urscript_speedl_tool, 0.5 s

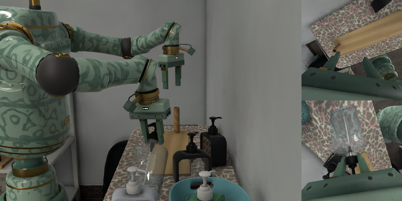R -1 354 1040, 11 99 7, -92 7 38, 33. L 76 268 1461, 0 100 0, -65 0 -76, 70. Base. Camera 1260, -1 22 98, 100 3 0

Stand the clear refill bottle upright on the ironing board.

speedl(in_tool([0.107, -0.014, -0.061, -0.02, -0.69, 0.12]), a=5) # right
rq_move(202) # right
speedl(in_tool([0.000, 0.000, 0.000, 0.00, 0.00, 0.00]), a=5) # left
rq_move(93) # left
set_base([0.000, 0.000, 0.000])
